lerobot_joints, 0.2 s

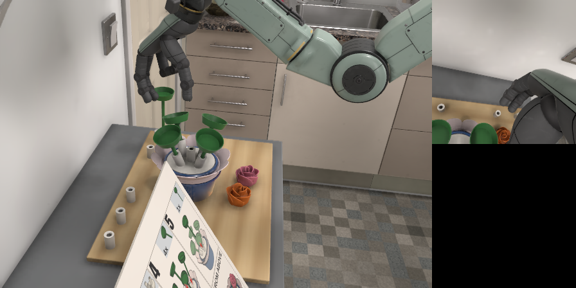R joints -4 37 86 -1 -102 18, 723 77 205, -26 16 -95, 94 -18 -29, 77, tips 19 8 148, 31 104 150, 8 104 150, -13 48 78. Torso joints 788. Camera 359 838 603, 27 -81 -52, -94 -34 5
{"j1.pos": -4.3, "j2.pos": 37.4, "j3.pos": 85.6, "j4.pos": -0.7, "j5.pos": -102.0, "j6.pos": 17.9, "grip.pos": 67, "thumb_x.pos": 18.9, "thumb_y.pos": 7.7, "thumb_z.pos": 148.4, "index_x.pos": 31.1, "index_y.pos": 104.2, "index_z.pos": 149.9, "middle_x.pos": 8.4, "middle_y.pos": 103.9, "middle_z.pos": 150.0, "ring_x.pos": -13.3, "ring_y.pos": 48.3, "ring_z.pos": 78.4, "t1.pos": 787.8}

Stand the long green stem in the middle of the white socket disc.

{"j1.pos": -2.4, "j2.pos": 39.4, "j3.pos": 81.3, "j4.pos": -0.9, "j5.pos": -95.4, "j6.pos": 12.7, "grip.pos": 67, "thumb_x.pos": 19.0, "thumb_y.pos": 7.7, "thumb_z.pos": 148.4, "index_x.pos": 31.1, "index_y.pos": 103.8, "index_z.pos": 149.9, "middle_x.pos": 8.4, "middle_y.pos": 104.3, "middle_z.pos": 150.0, "ring_x.pos": -13.4, "ring_y.pos": 48.3, "ring_z.pos": 78.8, "t1.pos": 787.7}
